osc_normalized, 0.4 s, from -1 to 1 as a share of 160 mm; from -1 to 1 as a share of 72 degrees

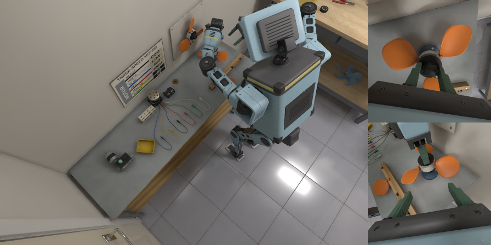R 535 -138 137, 24 68 -70, 94 -34 -1, 87. L 584 -4 112, 0 0 -100, -25 -97 0, 40. Base. Camera -203 843 1406, 32 -22 -92, -62 -78 -3

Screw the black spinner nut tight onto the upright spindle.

[0.000, 0.000, 0.000, 0.000, 0.000, 0.000, -0.59, -0.001, 0.000, 0.002, 0.000, 0.000, -0.239, 0.53, 0.000, 0.000, 0.000]
